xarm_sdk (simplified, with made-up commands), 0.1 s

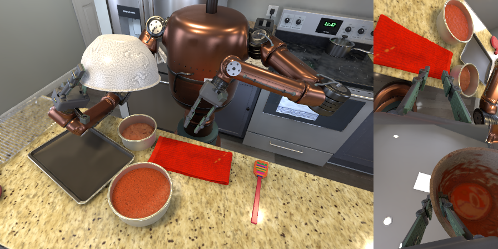R 605 -238 402, 0 62 78, -84 43 -34, 18. L 447 54 136, 43 -36 -83, 2 -91 41, 37. Camera 1029 175 712, -70 -18 -70, -28 96 4
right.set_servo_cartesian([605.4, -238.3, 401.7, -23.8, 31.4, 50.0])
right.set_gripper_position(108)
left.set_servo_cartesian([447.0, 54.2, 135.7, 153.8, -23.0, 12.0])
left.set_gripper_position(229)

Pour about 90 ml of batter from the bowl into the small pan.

right.set_servo_cartesian([603.5, -245.6, 409.6, -23.8, 27.5, 45.8])
right.set_gripper_position(3)
left.set_servo_cartesian([446.9, 54.2, 135.8, 153.7, -23.0, 12.0])
